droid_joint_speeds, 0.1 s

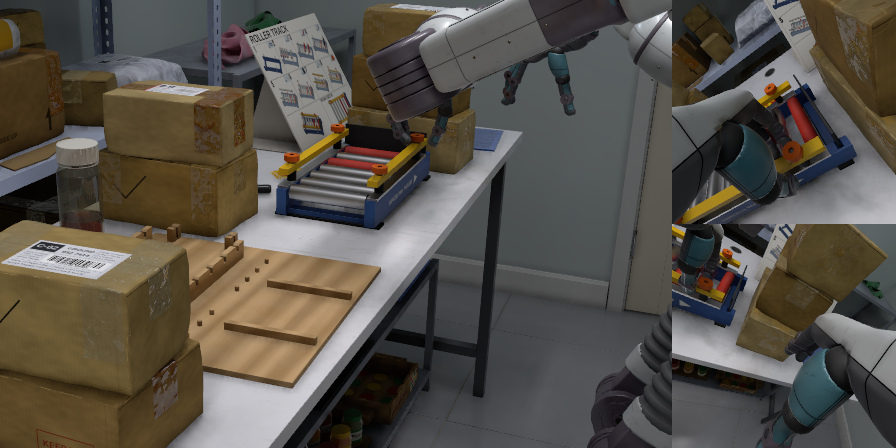R joints -19 22 52 138 44 -81 5, 304 -561 167, 0 0 -100, 94 -34 0, 119, tips 21 -14 152, 30 130 154, 6 130 155. L joints 78 -11 -92 88 23 -96 93, 520 -386 114, 0 0 -100, -100 6 0, 36, tips 21 -31 153, 34 -91 156, 9 -85 154. Torso joints 514. Base. Camera 147 1512 617, 26 -90 -34, -96 -29 3

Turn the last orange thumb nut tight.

[0.00, 0.00, -0.02, 0.03, -0.03, -0.01, 0.02, 0.00, 0.000, 0.000, 0.000, 0.000, 0.000, 0.000, 0.000, 0.000, 0.000, -0.04, -0.12, 0.09, -0.30, -0.07, -0.16, 0.25, 0.72, 0.000, 0.000, 0.000, 0.001, 0.010, -0.012, 0.000, 0.000, 0.000, 0.003, 0.000, 0.000, 0.00]
